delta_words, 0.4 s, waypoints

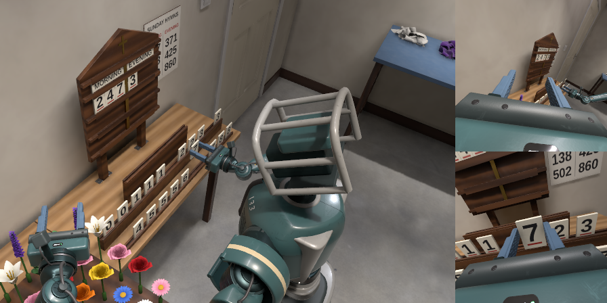R 21 1065 1141, -87 1 49, 49 0 87, 49. L -267 734 545, -23 3 97, 97 0 23, 62. Base. Camera 1212, 9 68 73, 99 -13 0

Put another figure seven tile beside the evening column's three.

R left 63 up 117 away 78 tipnear 2 tipright 3 close 6 L right 0 B500500500
